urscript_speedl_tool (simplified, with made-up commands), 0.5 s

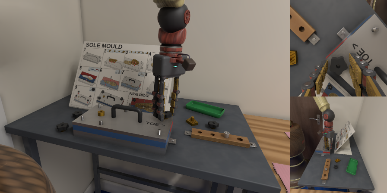R 75 241 518, 0 100 0, -85 0 -53, 44. Camera 320, 1 35 94, 100 -3 0

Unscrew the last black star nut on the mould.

speedl(in_tool([0.000, 0.000, -0.001, 0.01, 0.01, 2.10]), a=5)
rq_move(170)
